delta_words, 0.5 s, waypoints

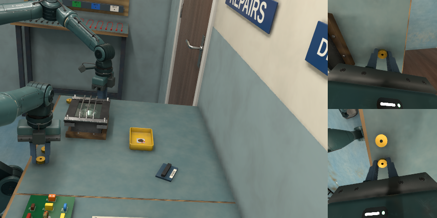R -283 605 782, -1 100 0, 97 1 25, 24. L -174 607 1195, 0 100 -1, 24 1 97, 24. Base. Camera 623, 6 45 89, 99 -13 0

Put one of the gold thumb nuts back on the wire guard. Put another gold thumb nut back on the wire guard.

R right 14 up 61 away 53 tipaway 1 ccw 54 close 10 L right 13 up 73 near 32 ccw 52 close 10 B500500500
